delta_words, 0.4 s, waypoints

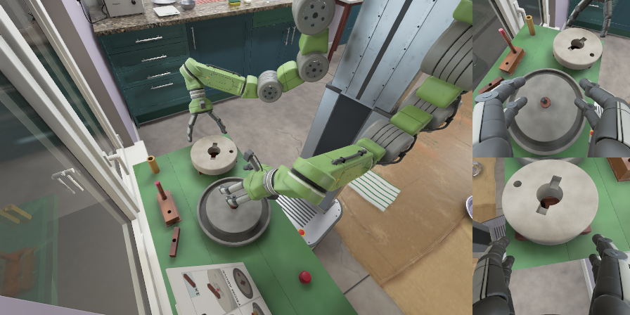R -113 619 651, 20 82 -54, -94 0 -34, 126, tips 18 -74 147, 18 74 147, -18 74 147, -18 -74 147. L 13 518 343, -52 73 45, 68 3 73, 85, tips 18 52 147, 18 -49 147, -18 -49 147, -18 49 147. Base. Camera 672, 1 76 65, 100 -1 0

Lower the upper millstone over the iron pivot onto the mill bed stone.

R right 0 L left 30 up 1 away 62 tipnear 4 cw 16 tipright 4 open 41t500520500i500475499m500475500r500525499 B500500500
